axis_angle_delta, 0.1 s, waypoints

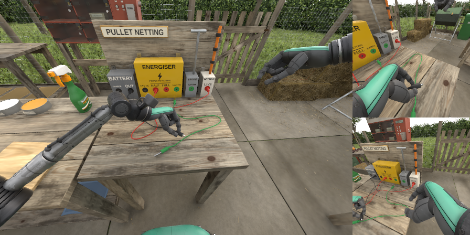R 523 -334 248, -3 65 -76, 100 4 0, 11, tips 15 28 124, 15 66 126, 7 43 74, -10 40 66, -21 39 60. L 463 -40 71, -31 -47 -83, -83 56 0, 3, tips 16 -34 124, 16 -60 125, 6 -45 63, -10 -43 56, -22 -42 51. Base. Head -5 32. Camera 182 -8 421, 71 -7 -70, -9 -100 2

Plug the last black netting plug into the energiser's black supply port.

right position: 0.0 -0.1 0.0; rotation: -0.15 0.32 -0.94 0.6; gripper: 1.1; thumb: 0.0 0.0 0.0; index: 0.0 0.0 -0.1; middle: 0.0 0.0 0.0; ring: 0.0 0.0 0.0; little: 0.0 0.1 0.0
left position: 2.1 0.8 1.0; rotation: 0.00 0.00 1.00 9.5; gripper: 0.0; thumb: 0.1 -0.6 -0.1; index: 0.0 0.7 -0.2; middle: 0.0 0.0 0.0; ring: 0.0 0.0 0.0; little: 0.0 0.0 0.0
base: 0.0 0.0 0.0
head: 0.2 -0.1
